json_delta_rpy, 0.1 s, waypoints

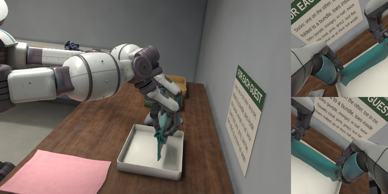R 958 -95 956, 0 0 -100, 100 5 0, 7, tips 23 42 153, 30 70 155, 6 70 154. L 961 86 957, -1 0 -100, -100 9 1, 8, tips 22 -44 153, 30 -71 155, 6 -73 154. Base. Camera 973 -1014 1402, -9 94 -33, 99 13 9

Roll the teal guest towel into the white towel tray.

{"right": {"position": {"x": -4.2, "y": 0.3, "z": 3.4}, "rotation": {"roll": -0.1, "pitch": -0.3, "yaw": 0.0}, "grip": 0.00, "thumb": {"thumb_x": -0.9, "thumb_y": 12.2, "thumb_z": -3.8}, "index": {"index_x": -0.4, "index_y": -8.8, "index_z": -3.1}, "middle": {"middle_x": 0.2, "middle_y": -3.7, "middle_z": -1.6}}, "left": {"position": {"x": -3.7, "y": 0.6, "z": 2.9}, "rotation": {"roll": 0.0, "pitch": -0.3, "yaw": 0.0}, "grip": 0.01, "thumb": {"thumb_x": 0.9, "thumb_y": -12.5, "thumb_z": -3.6}, "index": {"index_x": -0.6, "index_y": 10.8, "index_z": -3.8}, "middle": {"middle_x": 0.2, "middle_y": 2.3, "middle_z": -1.5}}, "base": {"forward": 10.2, "left": -2.0, "turn_left": -0.1}}
